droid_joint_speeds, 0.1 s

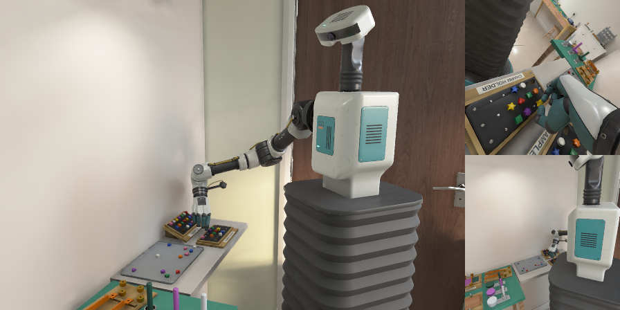R joints -6 57 80 99 -79 -95, 304 -464 858, 2 4 -100, 20 98 5, 1, tips 18 32 106, 19 53 108, 6 43 70, -10 41 62, -22 40 56. Torso joints 453. Base. Camera 693 866 1445, -35 -92 -19, -93 36 0

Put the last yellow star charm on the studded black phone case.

[0.20, -0.12, -0.21, -0.11, -0.32, -0.22, 1.00, 0.000, 0.000, 0.000, 0.000, 0.000, 0.000, 0.000, 0.000, 0.000, 0.000, 0.000, 0.000, 0.000, 0.000, 0.000, 0.000, 0.000, 0.000, 0.00]
